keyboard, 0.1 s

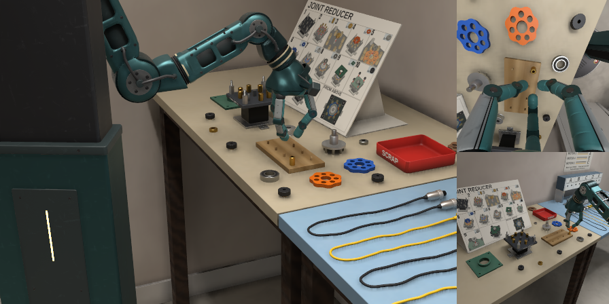R 117 541 1437, 0 100 0, -100 0 -1, 20, tips 0 -18 152, 16 9 152, -16 9 153. Base. Camera 1477, -1 38 93, 100 3 0

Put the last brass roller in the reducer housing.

> d1 f7 s3 x1
